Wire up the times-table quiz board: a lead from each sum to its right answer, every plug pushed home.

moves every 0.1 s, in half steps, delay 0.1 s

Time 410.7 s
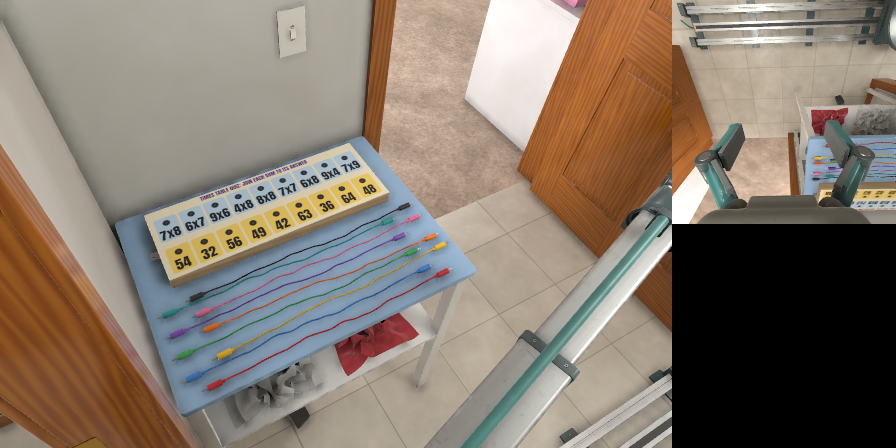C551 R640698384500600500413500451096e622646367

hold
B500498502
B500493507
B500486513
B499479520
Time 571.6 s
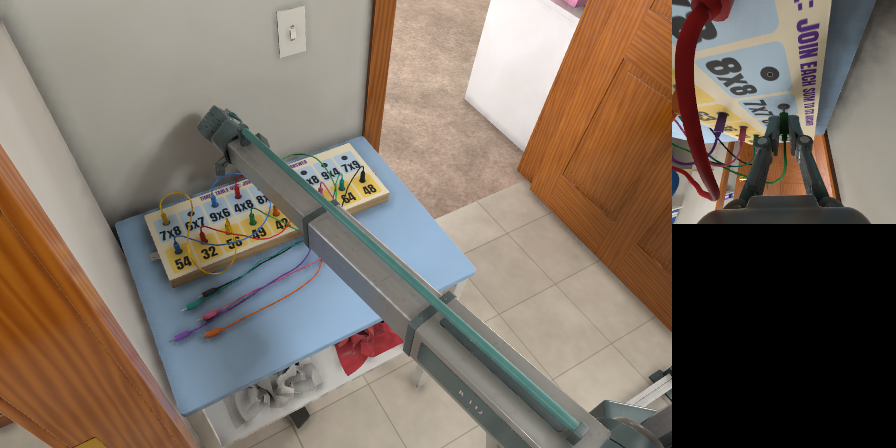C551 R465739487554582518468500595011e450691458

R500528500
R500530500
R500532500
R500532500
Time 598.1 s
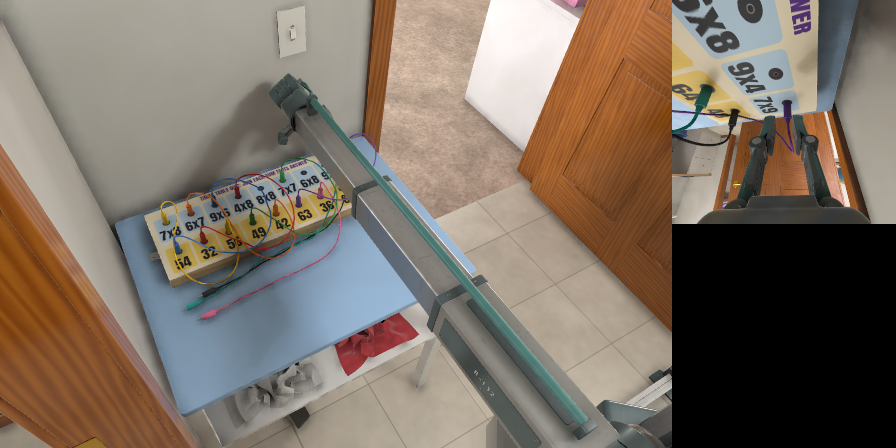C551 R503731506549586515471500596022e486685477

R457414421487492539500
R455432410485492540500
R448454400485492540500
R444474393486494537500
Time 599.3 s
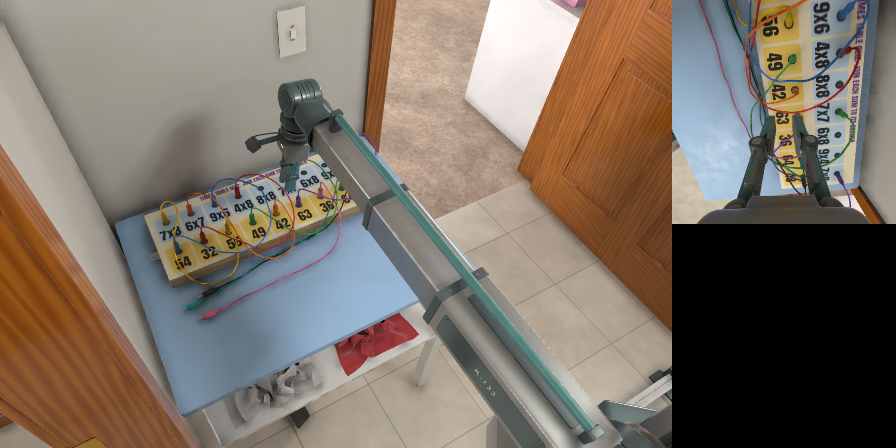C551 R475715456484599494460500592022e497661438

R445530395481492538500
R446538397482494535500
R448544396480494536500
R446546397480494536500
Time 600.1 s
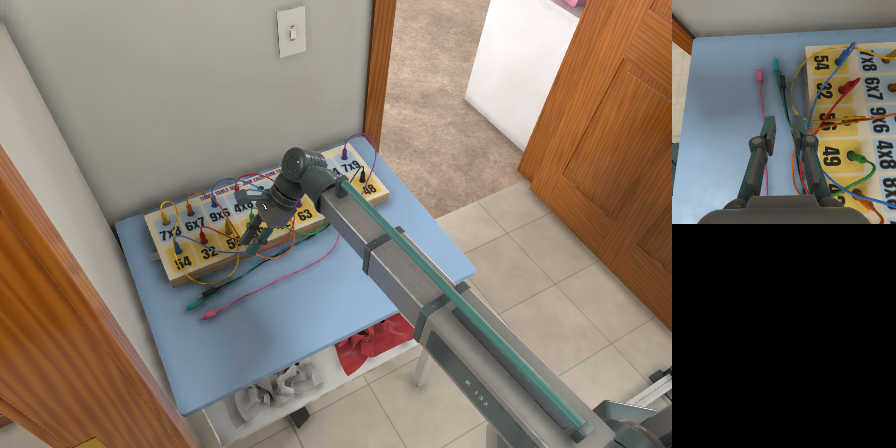C551 R456727418445578470453500588022e501683415

R456562412481494533500
R461566428483494530500
R472562444487496520500
R480552461
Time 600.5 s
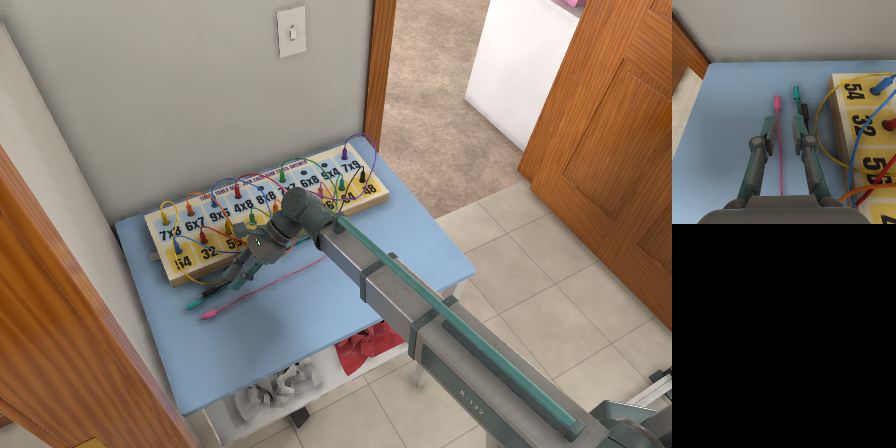C551 R447739401431560459449500586022e501700405

R487536475498500504500
hold
R497506495
hold
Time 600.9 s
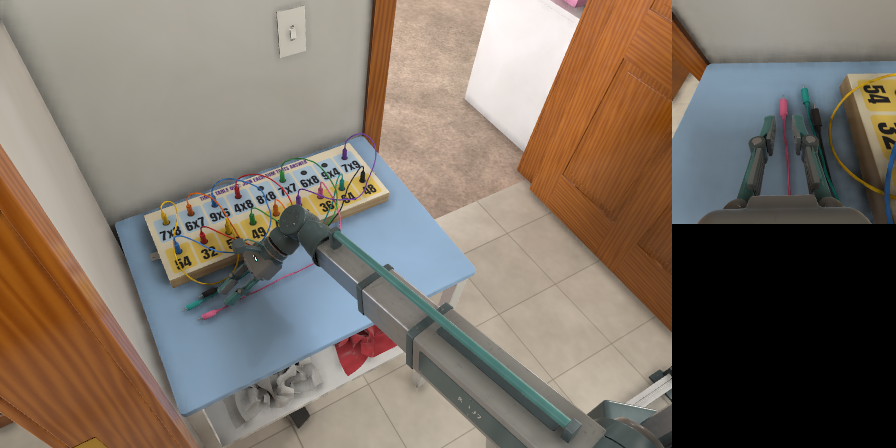C551 R444745397430557458448500586022e500708402

hold
hold
R487506491
R474514481
R459526474
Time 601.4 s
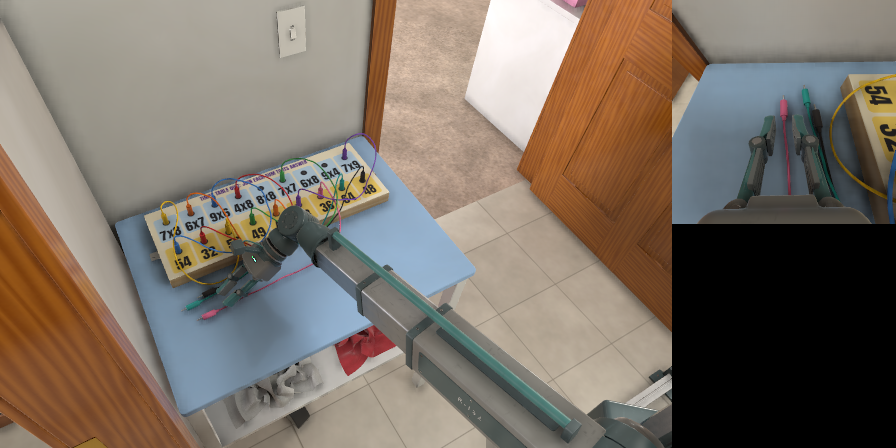C551 R443746396430557458448500586022e499708401

R456532471
R464530478
R477524486
R490518495
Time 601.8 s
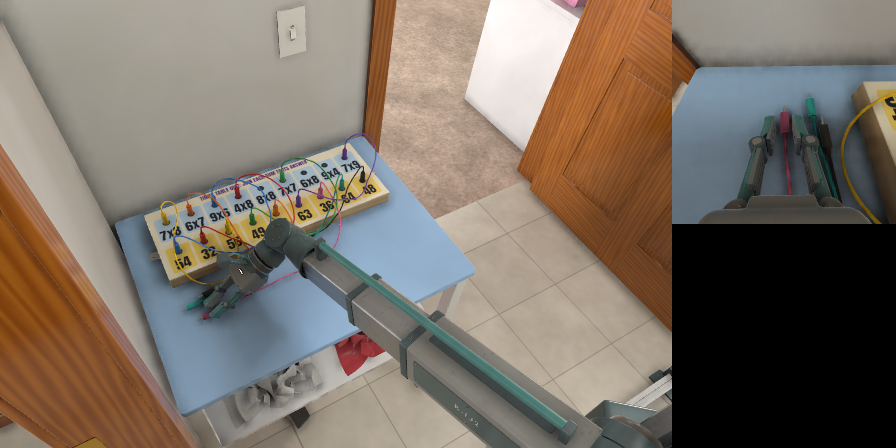C551 R436751392430557458448500586022e493713398

R496514498
hold
hold
hold
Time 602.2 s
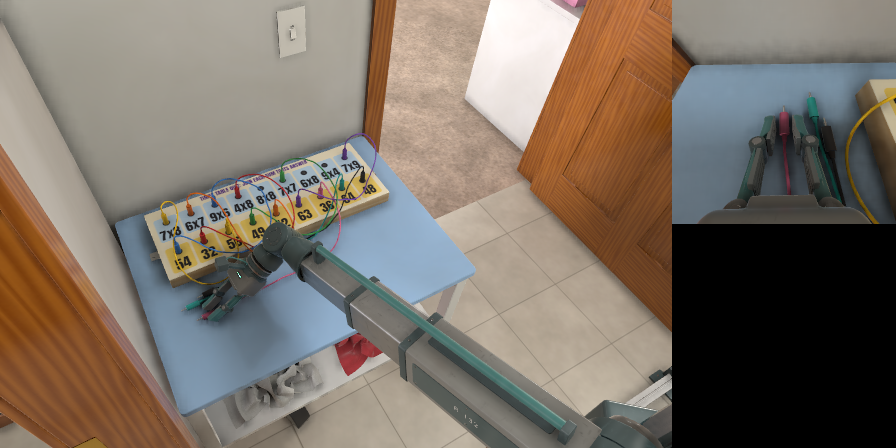C551 R435753391430557458448500586022e492715397

R500500500500500500478
hold
hold
hold
hold
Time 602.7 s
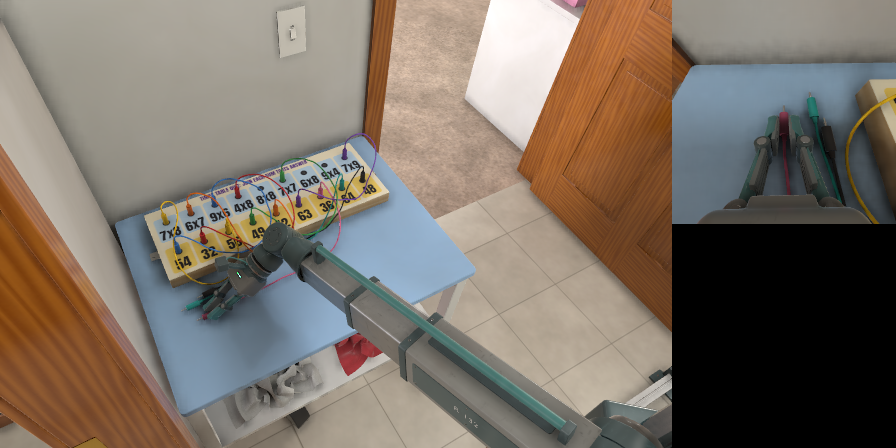C551 R435753391430557458448500586012e492715397

hold
hold
hold
R500478500502500499500
R502454503504502495500
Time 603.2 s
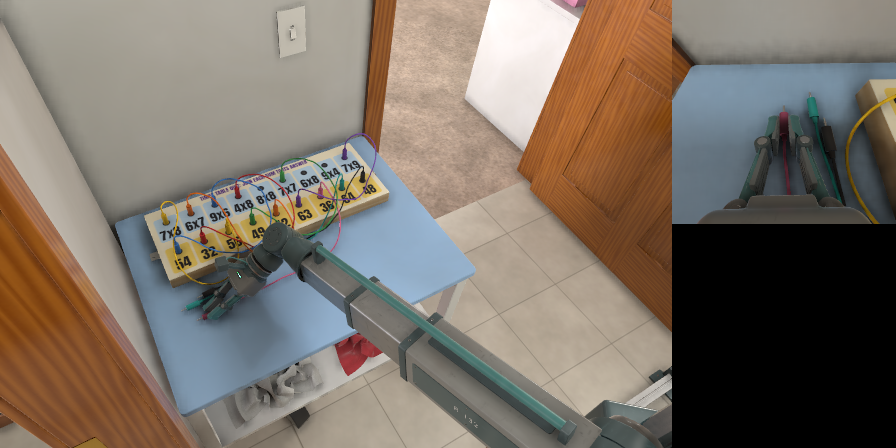C551 R435753391430557458448500586012e492715397

R509422518508504486500
R517400534512504478500
R523388547516504473500
R526384552517506470500
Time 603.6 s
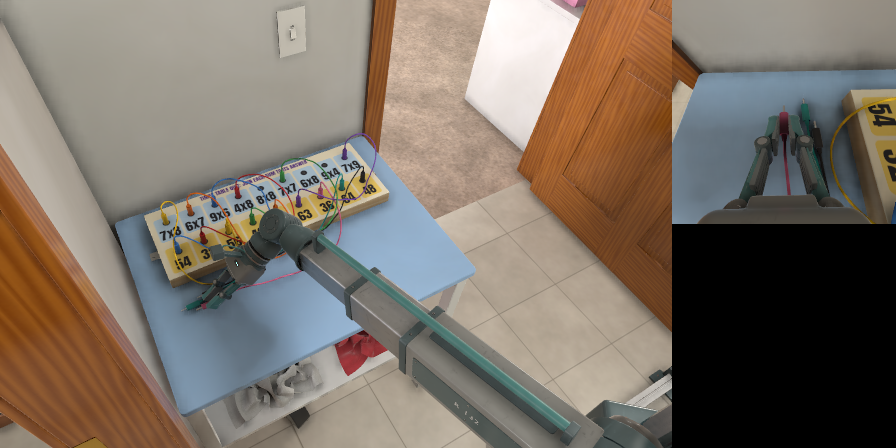C551 R436744393432562460450500586012e491702398

R528386556517506470500
R531390561517506470500
R536402572517506470500
R542418585517506468500
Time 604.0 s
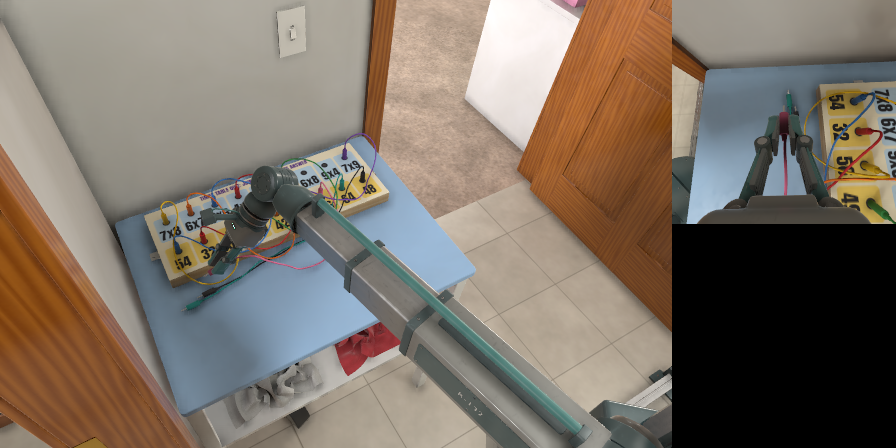C551 R442721404445579471453500588012e490677402

R548440598517506468500
R553458606516506469500
R555468609516506469500
R558472610516506469500
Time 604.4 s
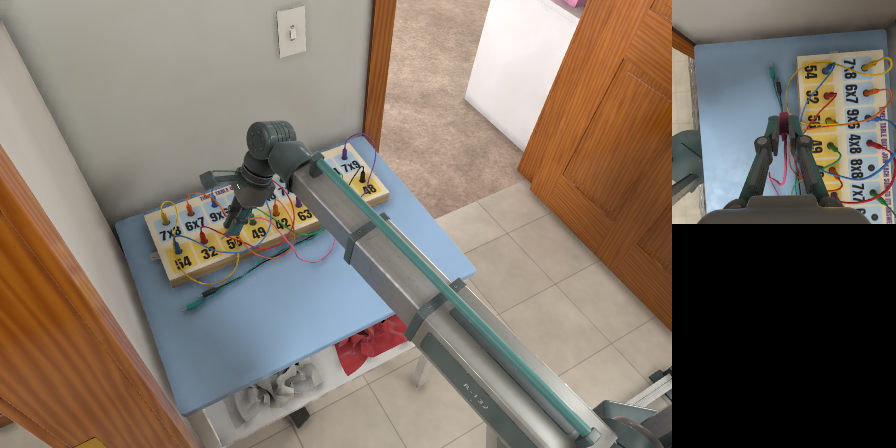C551 R450709420461590481456500590012e488661411

R558472613516506469500
R558476613515504467500
R559482614515504467500
R559488614515506467500
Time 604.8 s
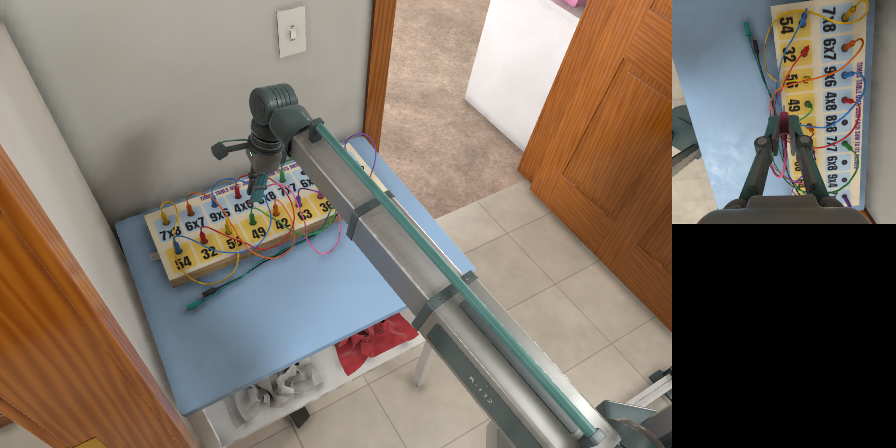C551 R461704439478597490459500591012e488653425

R559494612515506467500
R560500613513506468500
R559502614513506468500
R559504614513506468500
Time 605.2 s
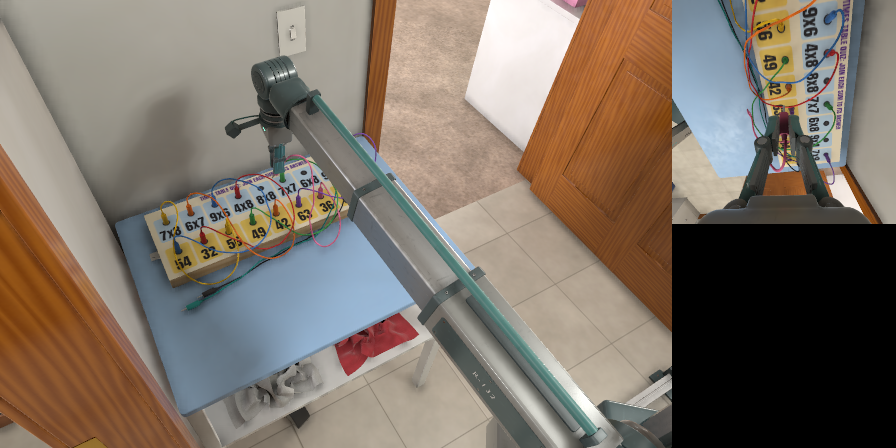C551 R471703459498600499462500593012e486650440

R560504616515506467500
R559506614515504467500
R559506614513504468500
R559514612512506466500
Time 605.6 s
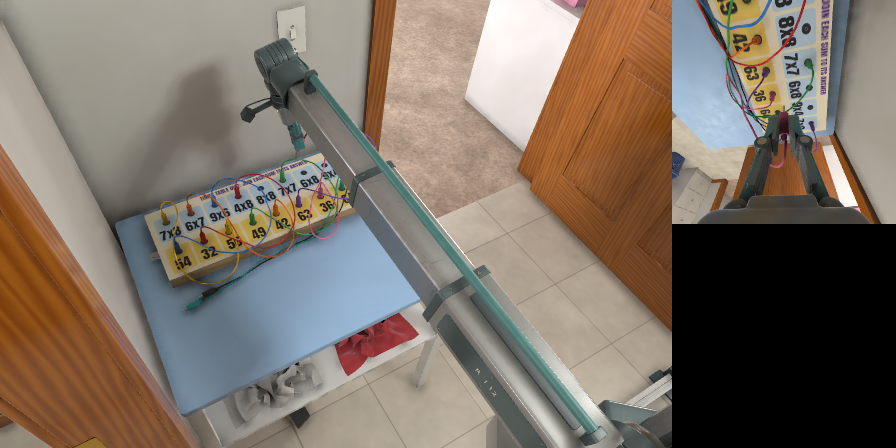C551 R482704480517598506466500594012e485651455

R553536602512506464500
R543566586514506463500
R529596560514506463500
R517614534512504466500
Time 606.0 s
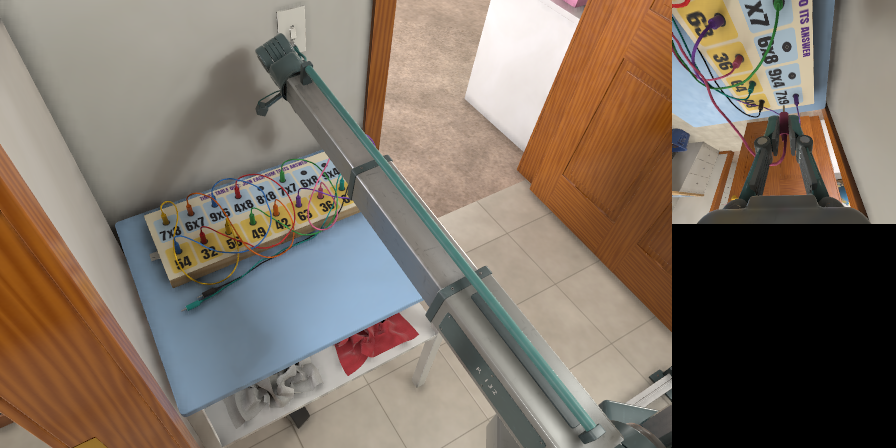C551 R492709498538592512469501595012e483660470

R506616513509504473500
R499604503505502482500
R499582498
R499560498
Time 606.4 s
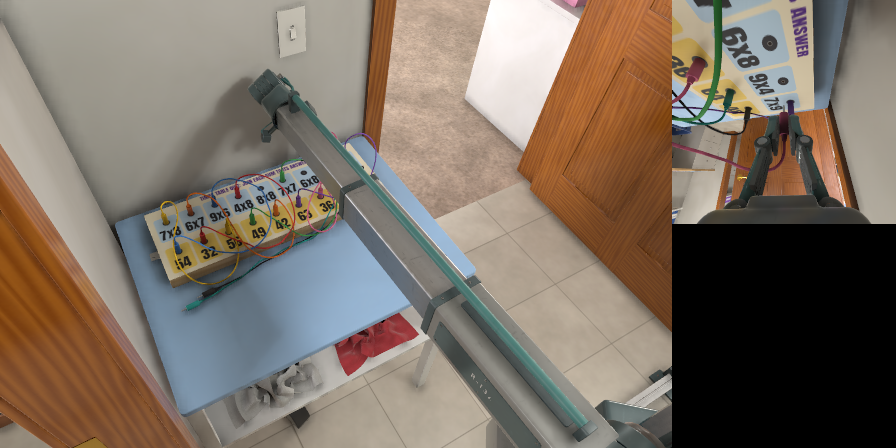C551 R494727503553583515472500596012e476682472

R500534500
R500516500
hold
hold
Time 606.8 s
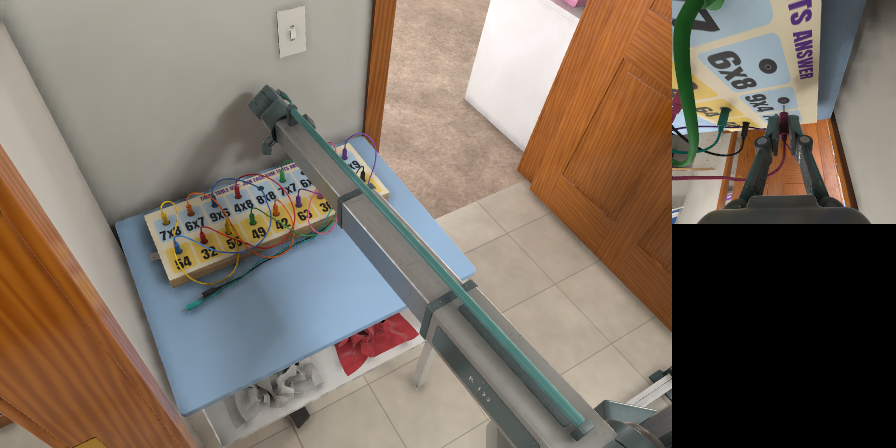C551 R494737503555582516472500596012e476689472

hold
R500504500
R498508501
R498514501502500499500
R498516501
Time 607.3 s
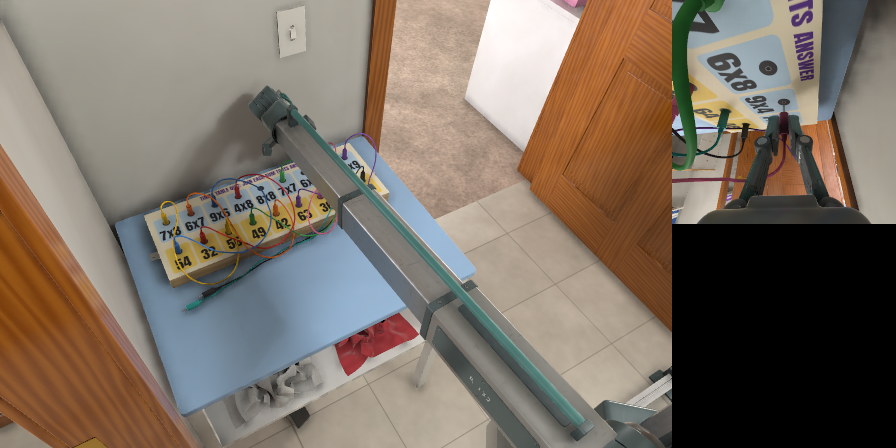C551 R494737503555582516472500596012e476690472

R499518498
R500522500
R500526500
R500528500
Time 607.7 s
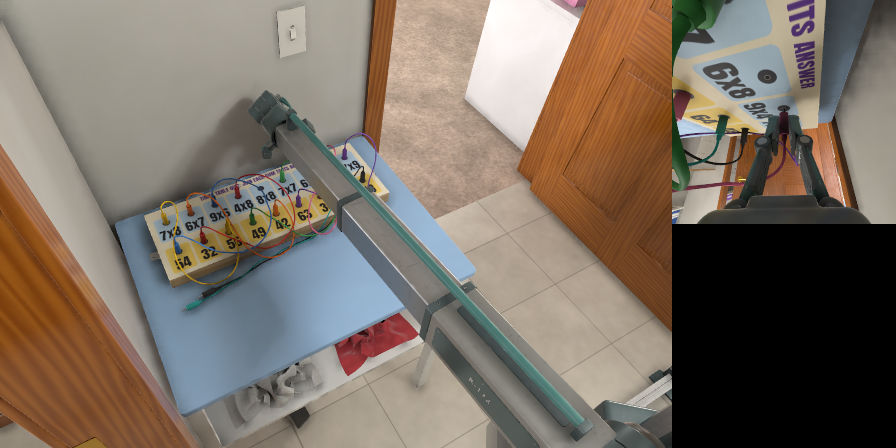C551 R494740503555582517472500596012e475693472

R500530500
R500532500
hold
R500526500
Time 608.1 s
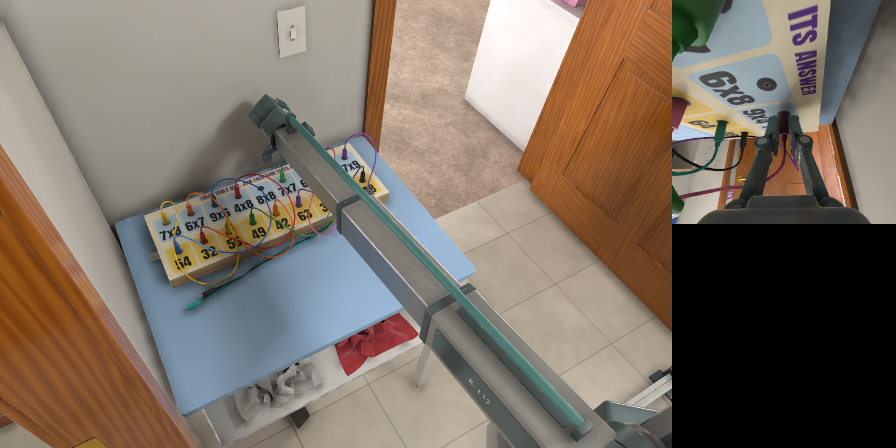C551 R493742502556581517472499596012e475695472

R500514500
R500502500
R500498500
R500496500
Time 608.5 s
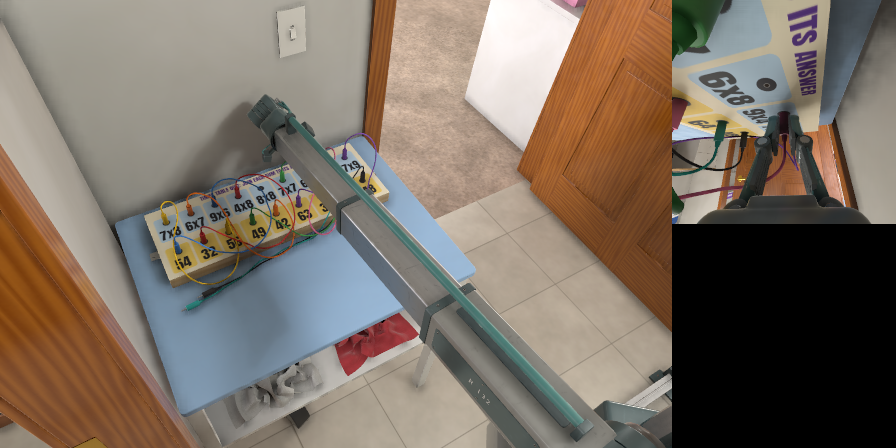C551 R493742503556581517472499596012e475695472

hold
hold
R500496500498500501510
R500496500500500500509
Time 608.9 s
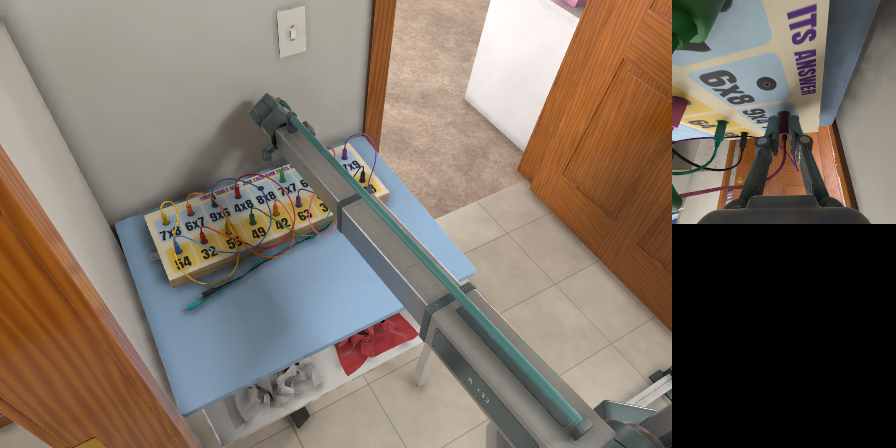C551 R494742503555582516472500596012e475694472

R500496500500500500500
hold
hold
R500502500
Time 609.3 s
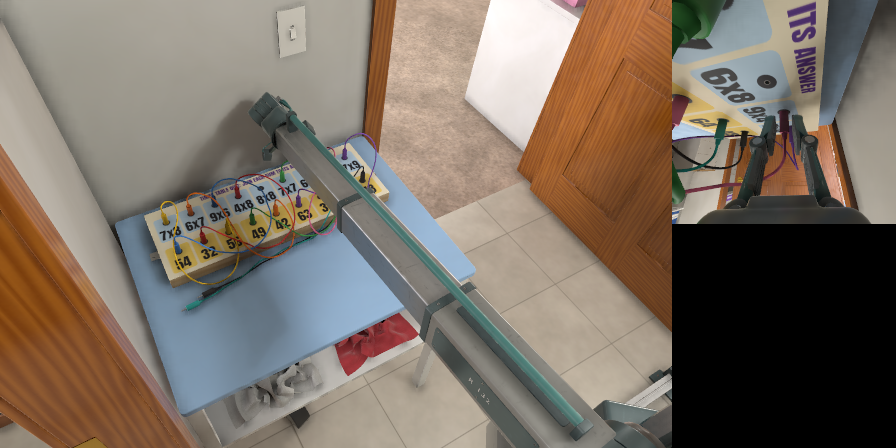C551 R493741503555582516472500596021e475693472

R494490499
R485472495499500503500
R473446484496498509500
R465422468492496521500
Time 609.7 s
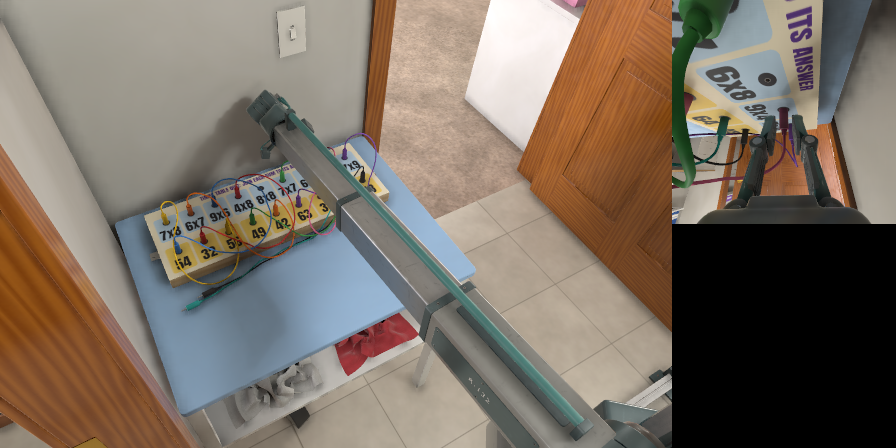C551 R493740502555582516472500596021e475692472

R462406451489494531500
R460402438489492538500
R458414427486492542500
R453432416485492543500
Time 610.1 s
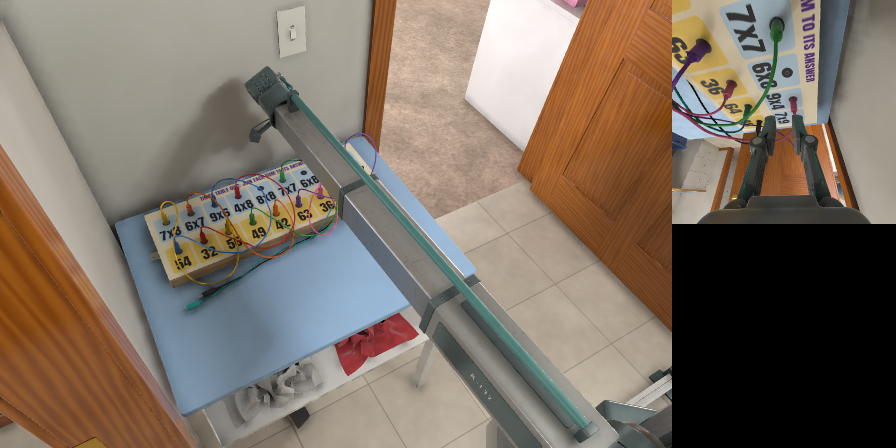C551 R485723493537592513468500595021e476674466

R448454407484492541500
R443476399484492541500
R439490394484492541500
R438496392483492540500
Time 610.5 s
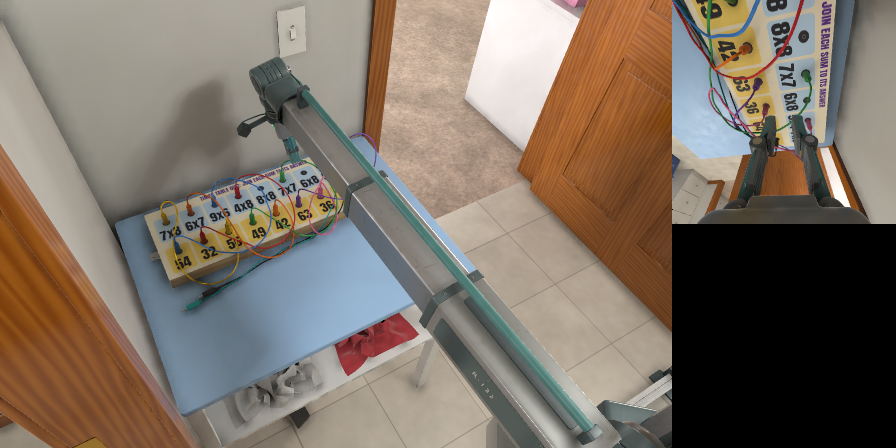C551 R477715479515599506464500593021e482661455

R438498392483494540500
R440498391481494541500
R441504393481492541500
R441510393481492541500
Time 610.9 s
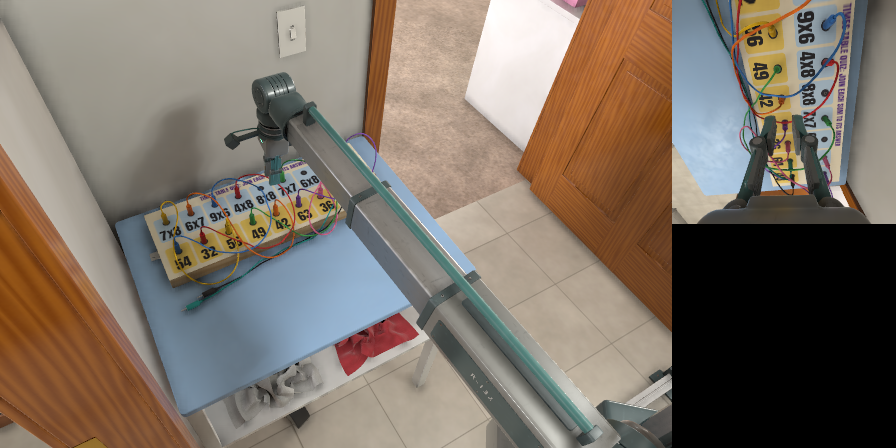C551 R466714460491600496460500592021e485661442

R441522396481492541500
R442534397478492540500
R444544401478492540500
R445550402478492540500
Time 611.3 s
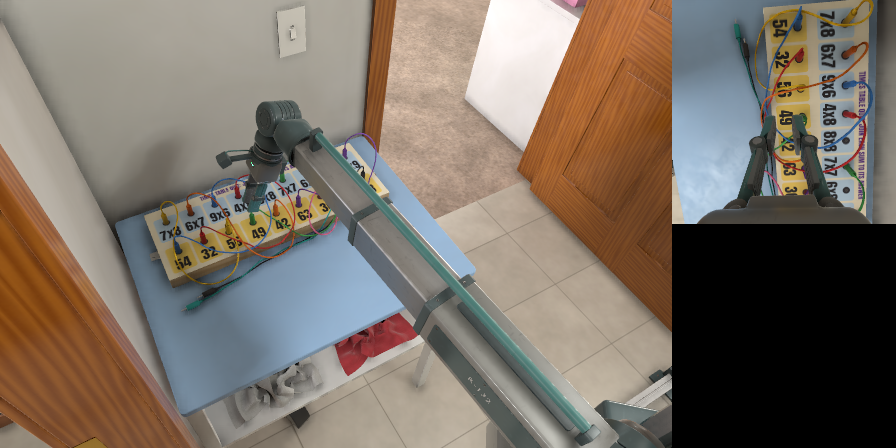C551 R455717441468593484455500589021e488667430

R445552402480492539500
R447554401479492537500
R448556403477492538500
R447560406477492538500
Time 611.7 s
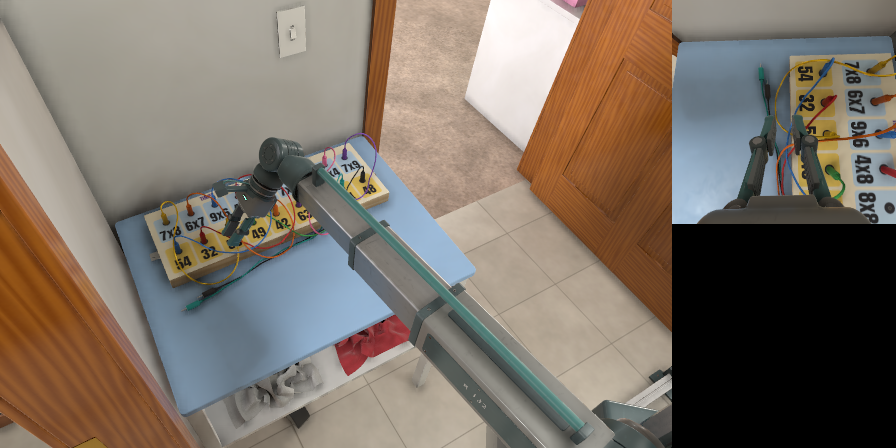C551 R445726424448580471451500587021e490681421

R453564416478494536500
R461570432482494531500
R472566449486496523500
R480554465
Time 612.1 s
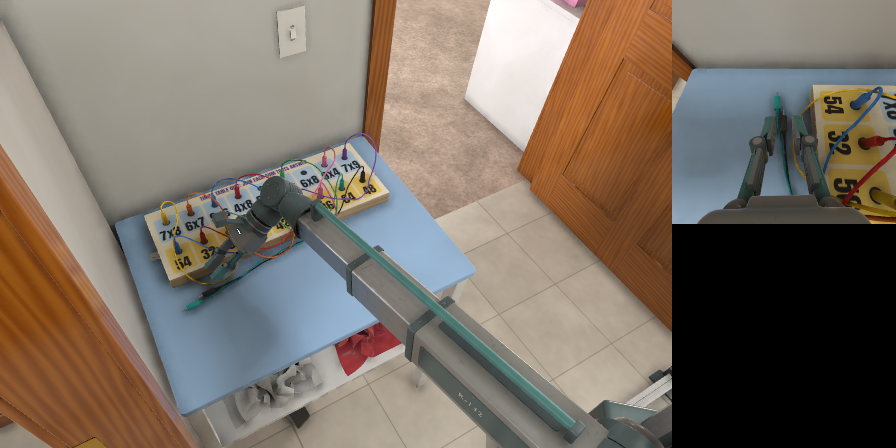C551 R436739408433561458447500585021e490699413

R488536477
R494518487
hold
hold
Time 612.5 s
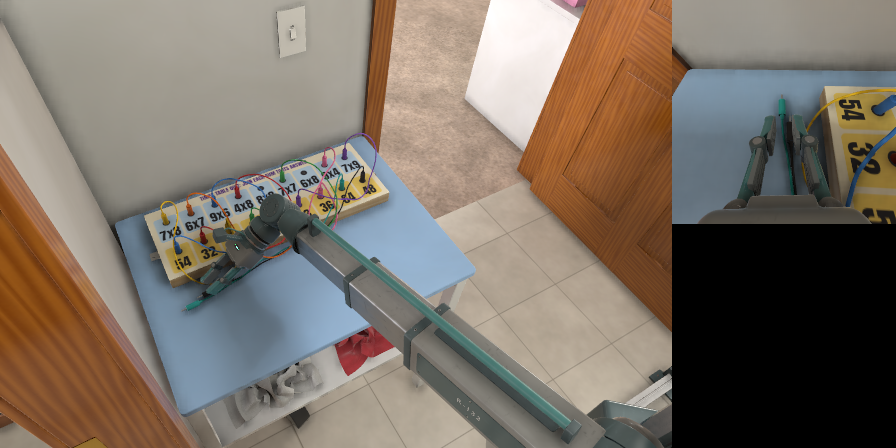C551 R434745404431557456446500584021e489708410

hold
R487508491
R471516481
R457526470
R452530466500498500500
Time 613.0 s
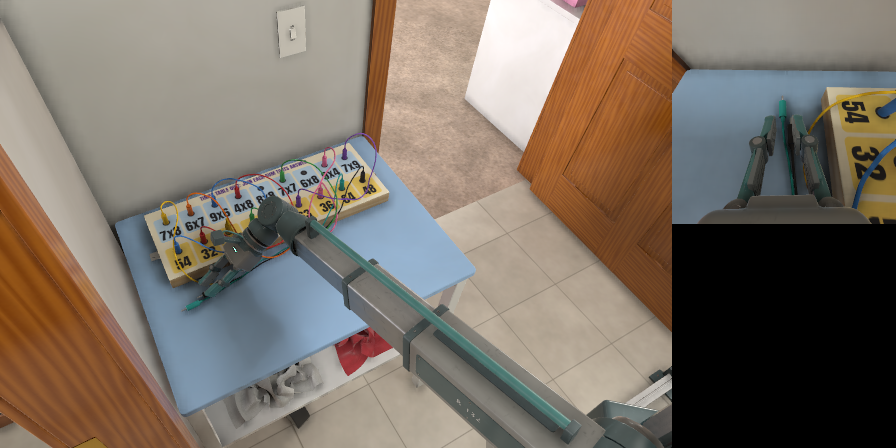C551 R433746403431558456446500584021e487709408

R464530473
R478526483
R490520492
R496514498
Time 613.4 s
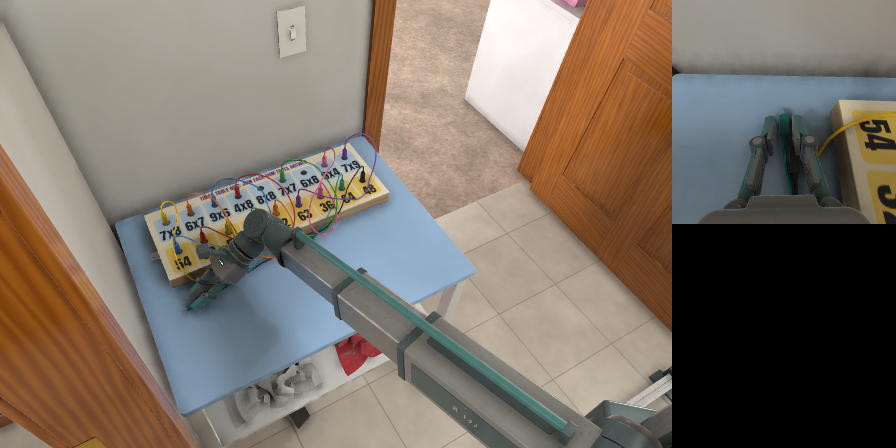C551 R425751397431558455445500584021e481714405

hold
hold
R500502500500500500479
hold
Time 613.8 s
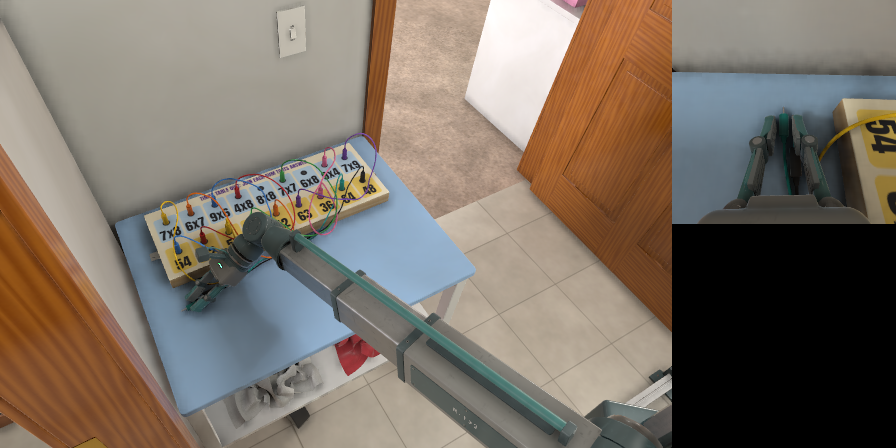C551 R425753397431557455445500584021e481715405

hold
hold
hold
hold
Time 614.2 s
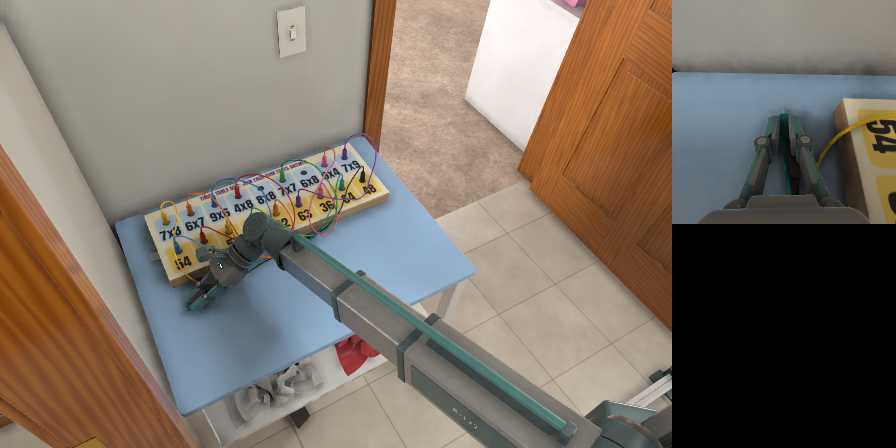C551 R425753397431557455445500584012e481715404

hold
hold
R499480503501502497500
R500456504504502495500
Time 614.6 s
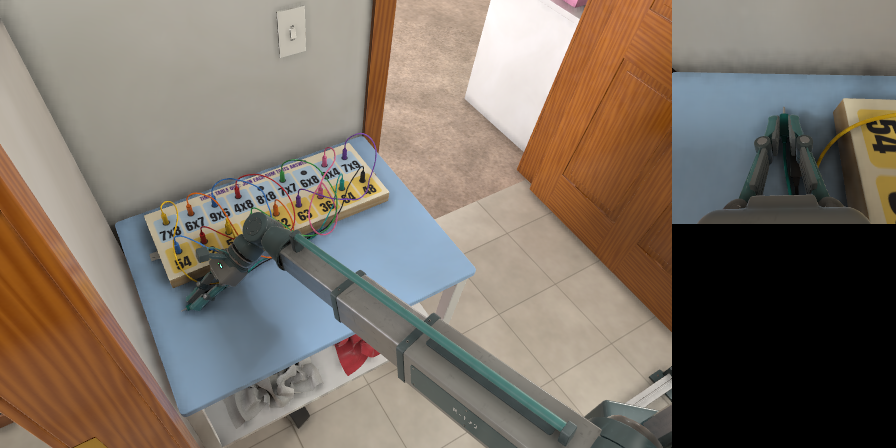C551 R425753397431557455445500584012e481715404

R503424512509502485500
R507402522515504476500
R509390532518506469500
R512386537520506468500
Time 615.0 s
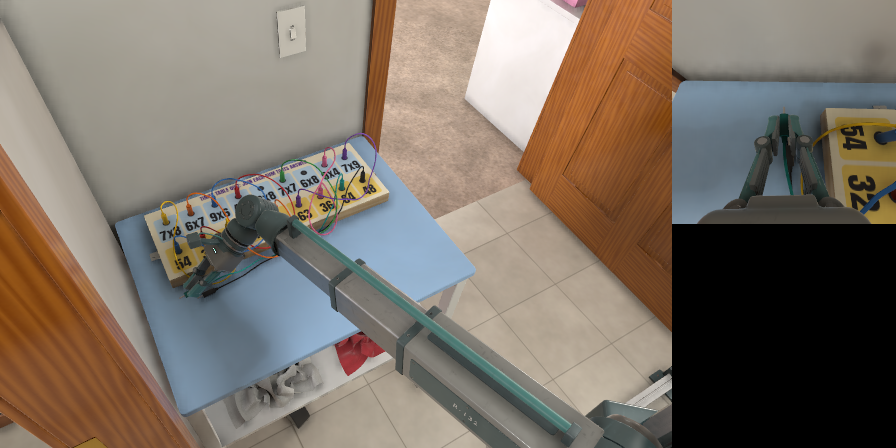C551 R425740400437567461447500585012e479702404

R511386540521506465500
R512390545521506465500
R516400559521508463500
R522412571521508463500
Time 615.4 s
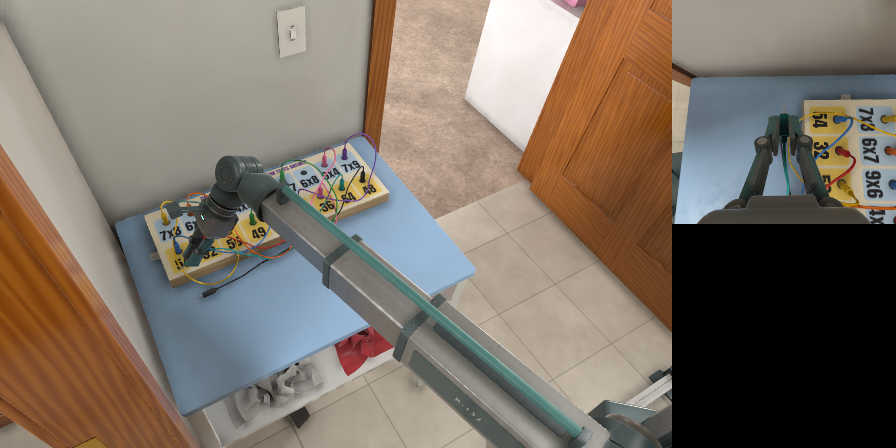C551 R428720407451583472450500587012e474677405

R527432587521508463500
R530448599520506464500
R533460607520506464500
R535466611519506462500
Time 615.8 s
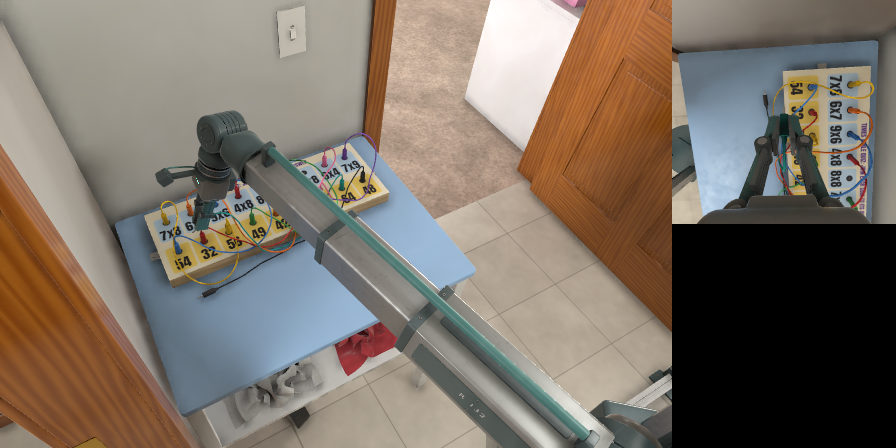C551 R432709420468593484454500589012e467659412

R536472612519506462500
R536480612519506462500
R536492612519506462500
R537498614517508463500
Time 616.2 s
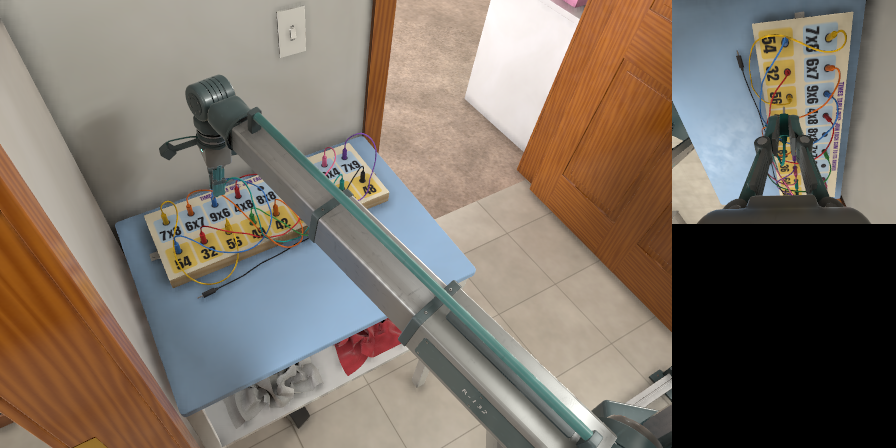C551 R438703440490599495457500590012e461651425

R537504614517508463500
R538506616517506463500
R536512612517506460500
R534522606517506460500
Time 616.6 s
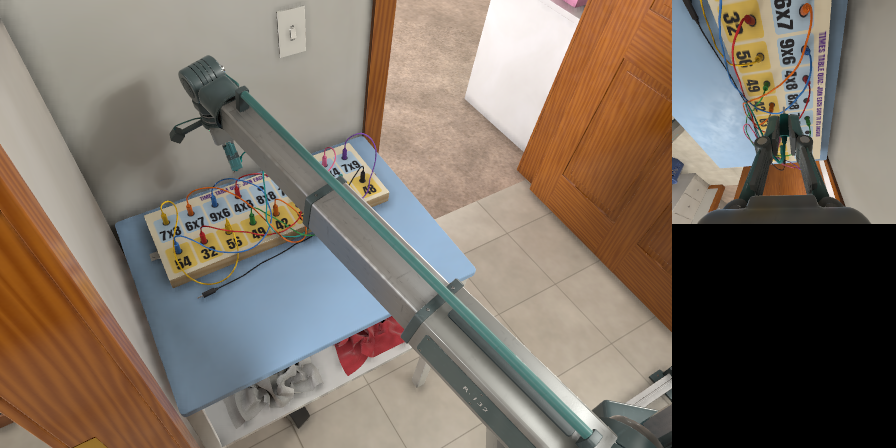C551 R445704460512599505462500592012e455651439

R528546589517506460500
R522570569516506461500
R514596544516506461500
R506608525514506463500
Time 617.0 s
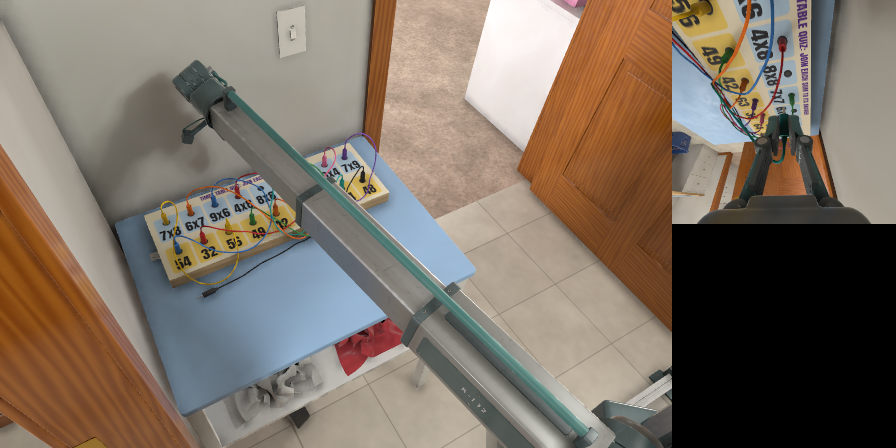C551 R451713478539591514466500594012e447660451

R501608509511504472500
R499598503507504481500
R500576500504502491500
R500556500
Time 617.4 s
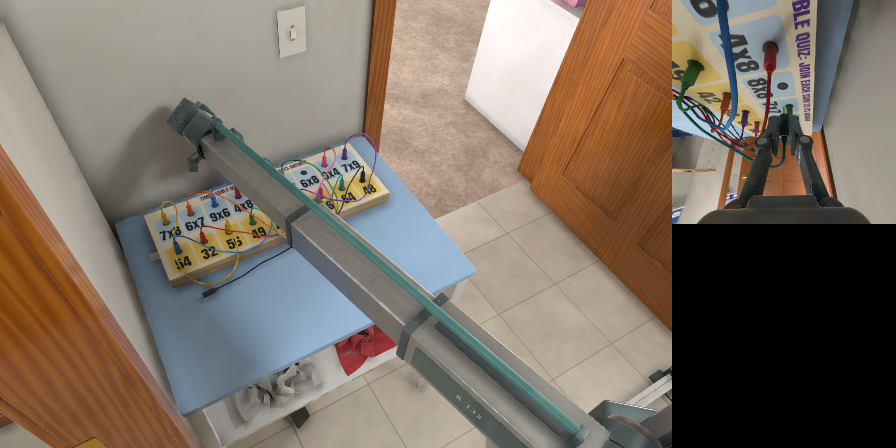C551 R451729480553583518468500595012e438682451

R500532500
hold
R500504500
hold
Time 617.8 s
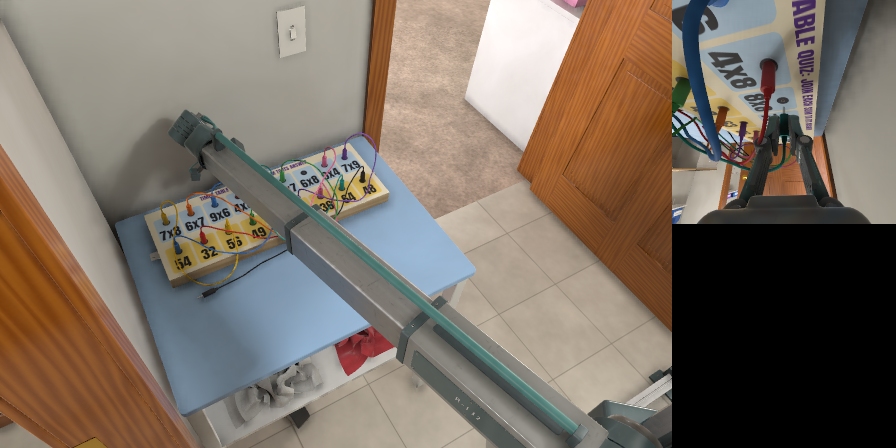C551 R451736480554582518469500595012e438689451

hold
R499508498
R499514498
R499520498
R499520498
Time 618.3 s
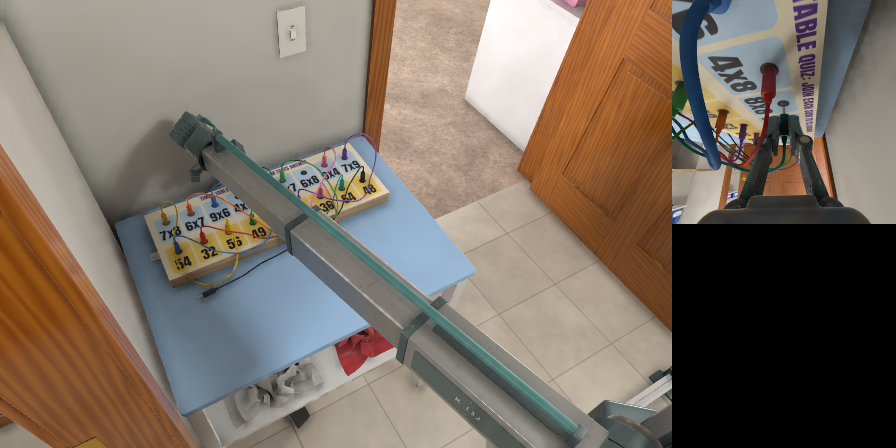C551 R451738480554582518469500595012e438690451

R499520498
R500522500
R500526500
R500530500
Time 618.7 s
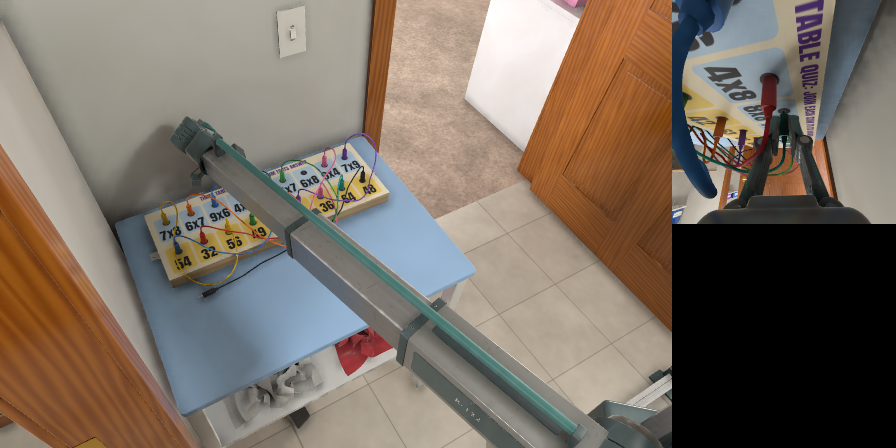C551 R451741480555582518469500595012e437693451

R500532500
R500534500
R500530500
R500528500
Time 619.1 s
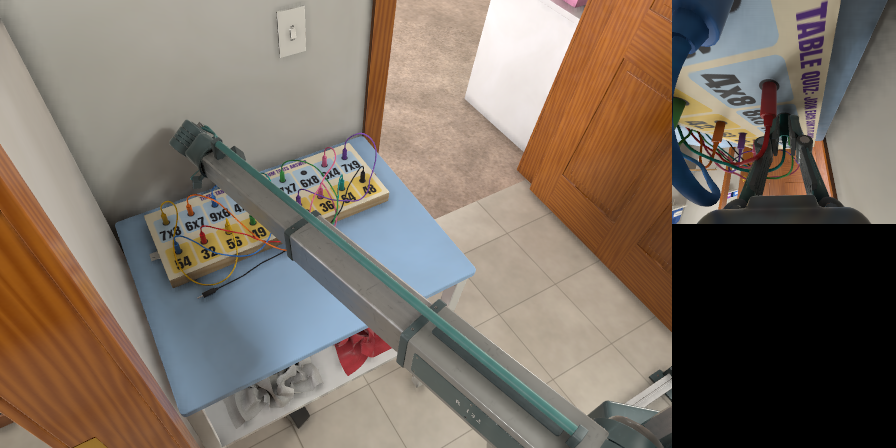C551 R451742479555581519468499595012e437695451

R500516500
R500504500
R500500500
R500498500
hold
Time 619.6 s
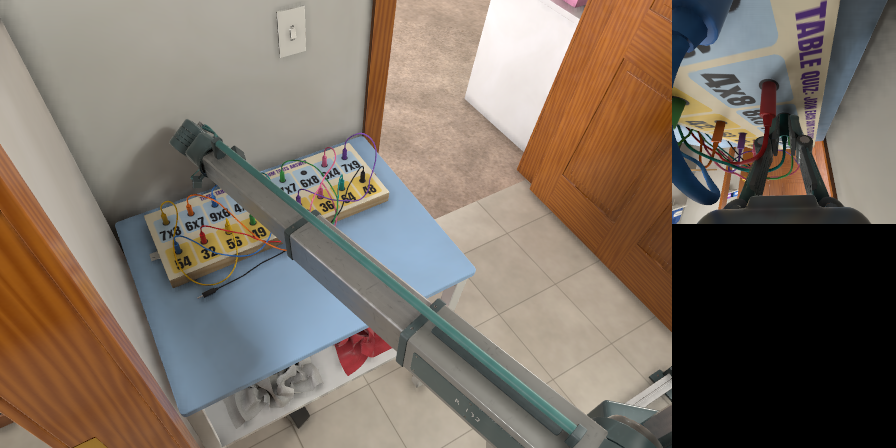C551 R451742480555582518469500595012e437695451

hold
hold
R500498500500500500510
hold
hold
